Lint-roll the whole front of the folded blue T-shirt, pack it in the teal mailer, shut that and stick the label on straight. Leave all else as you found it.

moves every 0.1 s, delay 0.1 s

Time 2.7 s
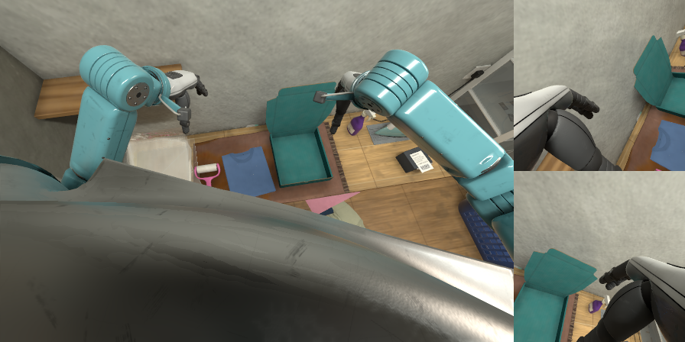C569 R549604328500600500527500596096t515488623i521606624m504606625e600575261 L459604328500600500473500404096t515512623i521394624m504394625e410598265 E515570

hold
B500498505
B499494517
B498489532
B498484546
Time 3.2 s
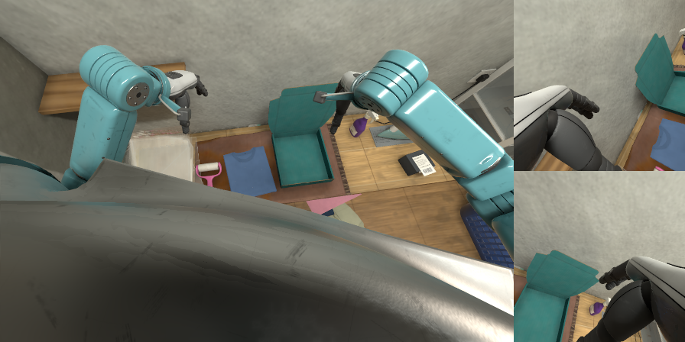C569 R548604329500600500524500597096t515488623i521606624m504606625e600575264 L457604326500600500476500403096t515512623i521394624m504394625e410598261 E515570

B498480557
B498477564
B498476566
B498477565
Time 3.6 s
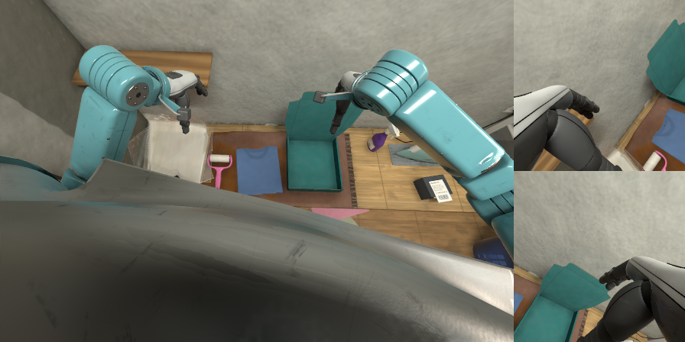C570 R548606332500600500521500598096t515488623i521606624m504606625e603577269 L458606327500600500479500402096t515512623i521394624m504394625e413600261 E515570

B498479559
B498483550
B498487537
B499492522
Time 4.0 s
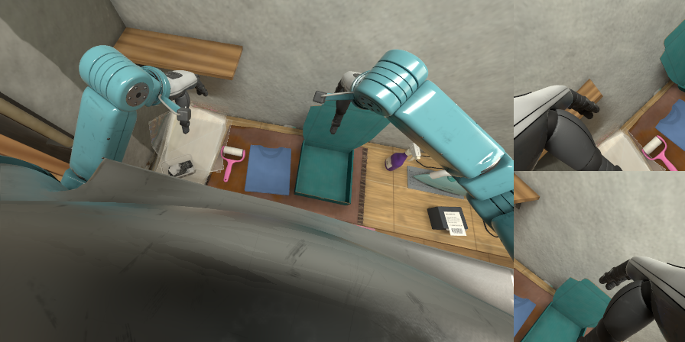C570 R550606332500600500524500597096t515488623i521606624m504606625e602577267 L460606330500600500476500403096t515512623i521394624m504394625e412600264 E515570

hold
hold
hold
hold
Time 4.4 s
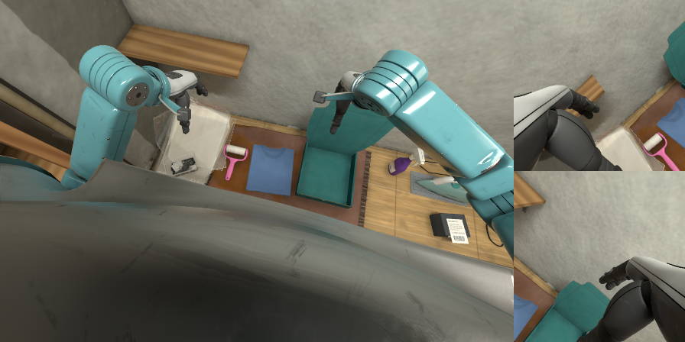C569 R551606332500600500527500596096t515488623i521606624m504606625e601577266 L461606333500600500473500404096t515512623i521394624m504394625e411600269 E515570

hold
hold
hold
hold
R500502500e499505499 L500502500
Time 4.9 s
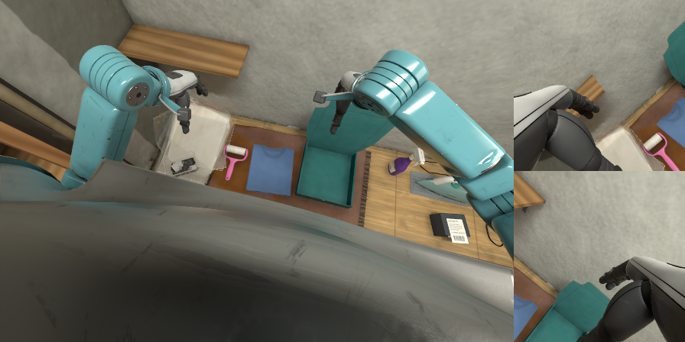C570 R552606331500600500526500597096t515488623i521606624m504606625e602577265 L461606331500600500474500403096t515512623i521394624m504394625e412600267 E515570

R500506500e497511499 L500506500e500506500
R500510500e496517499 L500510500e499510501
R500513500e496520499 L500513500e499513501
R500517500e497523500 L500517501e500516502
